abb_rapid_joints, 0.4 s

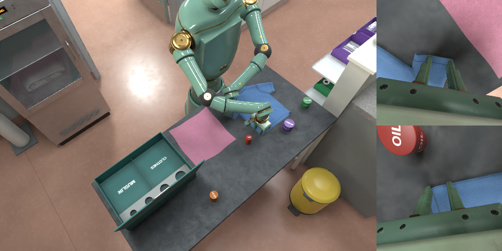R joints 70 15 -72 61 94 -104 -11, 572 -117 22, 1 -1 -100, -100 5 -1, 31. L joints 79 -20 -103 63 105 -92 51, 383 -166 21, 0 0 -100, -89 -46 -1, 31. Torso joints 334. Base. Camera 981 -820 1398, -43 26 -86, 62 78 -8
T_ROB_R: MoveAbsJ [70.4,14.5,-72.2,61.2,94.4,-104.4,-11.0], vmax, fine, tool0;
T_ROB_R: g_MoveTo 30.7;
T_ROB_L: MoveAbsJ [79.3,-19.6,-102.6,63.0,104.7,-92.0,50.5], vmax, fine, tool0;
T_ROB_L: g_MoveTo 30.5;
Set_torso [333.7];
Set_base [0.0,0.0,0.0];

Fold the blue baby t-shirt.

T_ROB_R: MoveAbsJ [69.9,14.2,-72.2,60.5,93.7,-103.6,-11.7], vmax, fine, tool0;
T_ROB_L: MoveAbsJ [78.6,-19.8,-102.8,62.3,104.2,-91.5,50.0], vmax, fine, tool0;
Set_base [0.2,0.2,0.0];
